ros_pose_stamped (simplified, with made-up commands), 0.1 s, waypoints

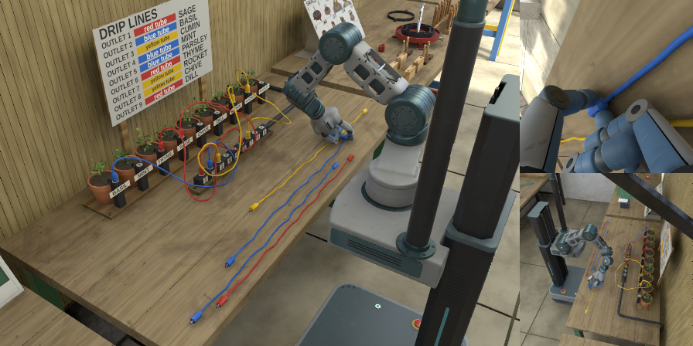R 358 -357 6, -39 -55 -74, 91 -8 -42, 4, tips 0 -28 161, -17 0 122, 0 -4 145, 23 0 94. Base. Camera -217 1057 916, 45 -68 -58, -84 -54 -1
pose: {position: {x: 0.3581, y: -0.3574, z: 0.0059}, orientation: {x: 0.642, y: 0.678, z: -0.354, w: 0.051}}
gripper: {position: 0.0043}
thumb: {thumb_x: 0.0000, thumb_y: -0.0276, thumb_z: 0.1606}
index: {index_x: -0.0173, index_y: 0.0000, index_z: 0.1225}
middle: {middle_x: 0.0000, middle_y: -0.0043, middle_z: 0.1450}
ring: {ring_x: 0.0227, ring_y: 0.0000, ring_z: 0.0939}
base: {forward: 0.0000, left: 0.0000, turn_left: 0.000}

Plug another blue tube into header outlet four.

pose: {position: {x: 0.3600, y: -0.3576, z: 0.0429}, orientation: {x: 0.641, y: 0.681, z: -0.350, w: 0.053}}
gripper: {position: 0.0000}
thumb: {thumb_x: 0.0000, thumb_y: -0.0059, thumb_z: 0.1513}
index: {index_x: -0.0238, index_y: 0.0000, index_z: 0.1136}
middle: {middle_x: 0.0000, middle_y: -0.0129, middle_z: 0.1375}
ring: {ring_x: 0.0236, ring_y: 0.0000, ring_z: 0.0984}
base: {forward: 0.0000, left: 0.0000, turn_left: -0.001}
